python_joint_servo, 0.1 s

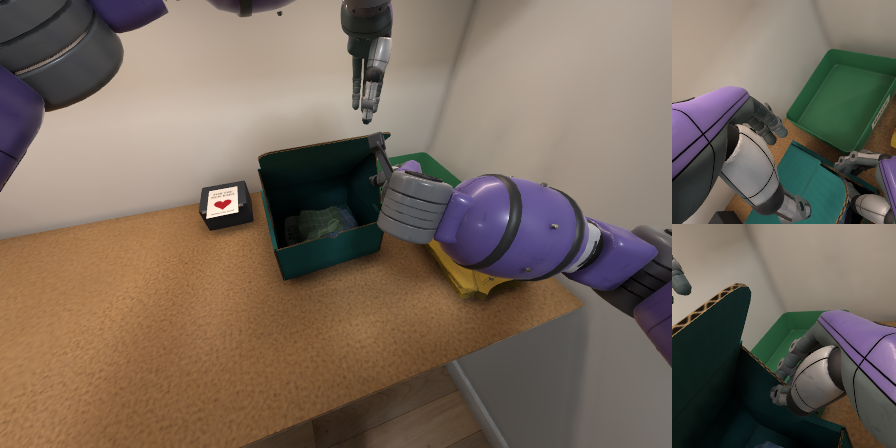R joints 96 39 -73 126 11 -98 148, 579 -86 193, 69 44 -57, 54 -84 0, 0, tips 17 40 123, 21 56 124, 4 54 125, -12 59 121. L joints 143 7 -88 67 87 -85 50, 593 -57 326, -15 3 -99, -97 18 15, 72, tips 15 -3 124, 21 -90 126, 4 -90 125, -13 -91 122. Torso joints 365. Base. Head 0 46. Camera 186 0 465, 70 0 -72, 0 -100 0
right.servo_j([1.676, 0.677, -1.281, 2.199, 0.190, -1.702, 2.588])
right.gripper.move(0.000)
right.move_thumb(0.017, 0.040, 0.123)
right.move_index(0.021, 0.056, 0.124)
right.move_middle(0.004, 0.054, 0.125)
right.move_ring(-0.012, 0.059, 0.121)
left.servo_j([2.494, 0.130, -1.539, 1.171, 1.512, -1.477, 0.879])
left.gripper.move(0.072)
left.move_thumb(0.015, -0.003, 0.124)
left.move_index(0.021, -0.090, 0.126)
left.move_middle(0.004, -0.090, 0.125)
left.move_ring(-0.013, -0.091, 0.122)
torso.move(0.365)
base.move(0.000, 0.000, 0.000)
head.move(0.000, 0.802)

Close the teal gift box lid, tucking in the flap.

right.servo_j([1.675, 0.678, -1.281, 2.199, 0.190, -1.701, 2.589])
right.move_thumb(0.016, 0.046, 0.121)
right.move_index(0.021, 0.053, 0.123)
right.move_middle(0.004, 0.053, 0.125)
left.servo_j([2.493, 0.126, -1.540, 1.166, 1.512, -1.477, 0.876])
head.move(0.000, 0.804)
